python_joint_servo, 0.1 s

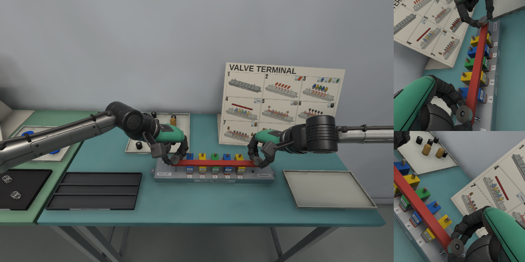R joints 117 42 -114 121 62 -56 70, 476 -47 92, -1 0 -100, 94 35 -1, 20, tips 15 28 124, 24 63 125, 6 64 125, -10 42 56, -22 41 51. L joints 122 70 -121 115 102 -44 -14, 478 207 90, 0 1 -100, -62 78 1, 21, tips 18 -29 124, 22 -68 126, 6 -62 124, -10 -42 56, -22 -42 51. Torso joints 241. Base. Camera 121 159 535, 73 -3 -68, -1 -100 4
right.servo_j([2.043, 0.729, -1.994, 2.107, 1.074, -0.970, 1.229])
right.gripper.move(0.020)
right.move_thumb(0.015, 0.028, 0.124)
right.move_index(0.024, 0.063, 0.125)
right.move_middle(0.006, 0.064, 0.125)
right.move_ring(-0.010, 0.042, 0.056)
right.move_little(-0.022, 0.041, 0.051)
left.servo_j([2.125, 1.229, -2.115, 2.001, 1.783, -0.762, -0.247])
left.gripper.move(0.021)
left.move_thumb(0.018, -0.029, 0.124)
left.move_index(0.022, -0.068, 0.126)
left.move_middle(0.006, -0.062, 0.124)
left.move_ring(-0.010, -0.042, 0.056)
left.move_little(-0.022, -0.042, 0.051)
torso.move(0.241)
base.move(0.000, 0.000, 0.000)

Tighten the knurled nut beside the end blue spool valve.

right.servo_j([2.018, 0.603, -1.954, 2.089, 1.037, -1.276, 1.674])
right.gripper.move(0.005)
right.move_thumb(0.015, 0.046, 0.119)
right.move_index(0.022, 0.056, 0.123)
right.move_middle(0.006, 0.057, 0.122)
right.move_ring(-0.010, 0.043, 0.056)
right.move_little(-0.021, 0.041, 0.052)
left.servo_j([1.995, 1.154, -1.991, 1.828, 2.143, -0.939, -0.877])
left.gripper.move(0.000)
left.move_thumb(0.018, -0.049, 0.117)
left.move_index(0.022, -0.052, 0.121)
left.move_middle(0.006, -0.056, 0.121)
